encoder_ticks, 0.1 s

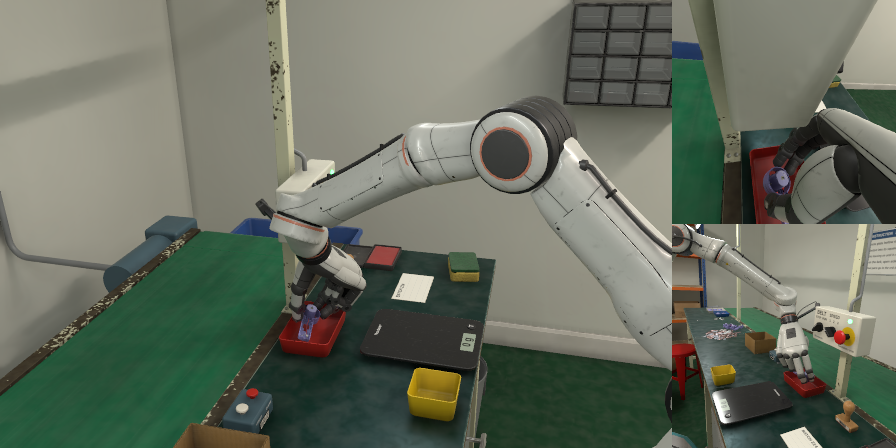R joints 67 42 80 -57 63 113, 240 -707 807, 22 -28 -93, -96 -23 -15, 38, tips 21 34 177, 34 94 178, 9 93 178, -14 61 80, -31 59 72. Torso joints 421. Camera 702 308 1464, -42 -82 -39, -88 47 -3
2809,2522,2961,1402,2763,3339,38,21,34,177,34,94,178,9,93,178,-14,61,80,-31,59,72,421

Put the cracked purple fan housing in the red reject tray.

2811,2468,2983,1433,2799,3281,41,21,33,177,34,97,178,9,96,178,-14,61,80,-30,59,72,421
